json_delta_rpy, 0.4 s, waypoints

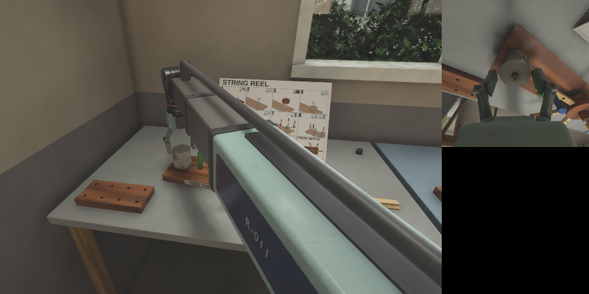R 426 -652 95, 0 0 -100, -86 -50 0, 71. Base. Camera 192 23 494, 13 -86 -49, -99 -15 0

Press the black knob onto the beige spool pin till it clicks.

{"arm": {"position": {"x": -57.6, "y": -13.2, "z": 71.3}, "rotation": {"roll": -0.1, "pitch": 0.0, "yaw": -1.6}, "grip": 0.64}, "base": {"forward": -0.1, "left": 0.0, "turn_left": 0.0}}
